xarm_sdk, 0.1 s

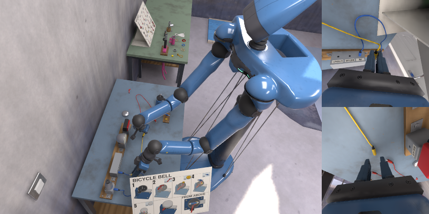R 562 -3 66, -16 -30 -94, 88 -48 0, 29. L 641 309 114, 50 25 -83, 11 93 34, 10. Base. Camera 651 782 1281, -15 -62 -77, -99 15 7
right.set_servo_cartesian([561.8, -3.0, 66.3, 179.8, 20.0, 61.2])
right.set_gripper_position(264)
left.set_servo_cartesian([640.7, 309.3, 114.5, 157.7, 25.9, 163.4])
left.set_gripper_position(94)
base.move(0.0, 0.0, 0.0)

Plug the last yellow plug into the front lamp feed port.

right.set_servo_cartesian([561.6, -2.3, 54.4, 179.8, 20.0, 61.4])
left.set_servo_cartesian([640.5, 309.2, 114.7, 157.8, 25.9, 163.3])
left.set_gripper_position(4)
